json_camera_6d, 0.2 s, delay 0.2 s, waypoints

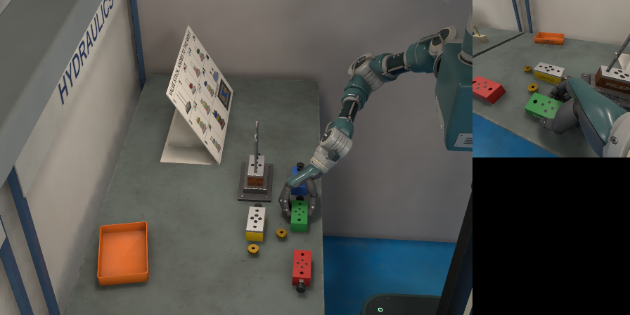R 178 155 1861, -1 100 8, -100 -1 2, 42, tips 16 16 125, 21 74 125, 4 73 126, -12 72 121, -27 71 109. Base. Camera 1334, -1 -77 -64
{"arm": {"position": [0.178, 0.155, 1.861], "rotation": [-0.025, 0.081, -0.996, -1.000, -0.012, 0.024], "gripper": 0.042, "thumb": [0.016, 0.016, 0.125], "index": [0.021, 0.074, 0.125], "middle": [0.004, 0.073, 0.126], "ring": [-0.012, 0.072, 0.121], "little": [-0.027, 0.071, 0.109]}, "base": [0.000, 0.000, 0.000]}

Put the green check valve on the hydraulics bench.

{"arm": {"position": [0.178, 0.153, 1.860], "rotation": [-0.029, 0.086, -0.996, -0.999, -0.017, 0.028], "gripper": 0.051, "thumb": [0.016, 0.011, 0.124], "index": [0.021, 0.081, 0.125], "middle": [0.003, 0.080, 0.126], "ring": [-0.012, 0.079, 0.121], "little": [-0.027, 0.078, 0.109]}, "base": [0.000, 0.000, -0.001]}
